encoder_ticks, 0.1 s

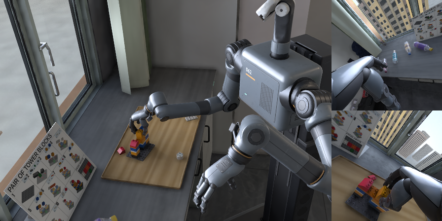R joints -6 14 3 108 -13 -76 50, 490 -426 121, 3 -1 -100, 66 -75 3, 31, tips 17 21 123, 26 69 125, 6 68 125, -14 43 56. L joints 17 62 7 131 58 -97 36, 512 326 424, 0 0 -100, -100 0 0, 96, tips 17 13 122, 29 -106 123, 6 -107 125, -18 -107 121. Torso joints 736. Base. Camera 899 954 1240, -31 -76 -58, -91 42 -7
1985,2208,2081,3274,1896,1183,2611,31,17,21,123,26,69,125,6,68,125,-14,43,56,2238,2748,2131,3537,2706,943,2461,96,17,13,122,29,-106,123,6,-107,125,-18,-107,121,736,0,0,2048

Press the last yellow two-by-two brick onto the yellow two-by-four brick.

1991,2211,2086,3292,1901,1162,2603,48,17,11,123,27,79,125,6,79,125,-14,42,61,2237,2748,2130,3537,2705,944,2461,96,17,13,122,29,-106,123,6,-107,125,-18,-107,121,736,0,0,2048
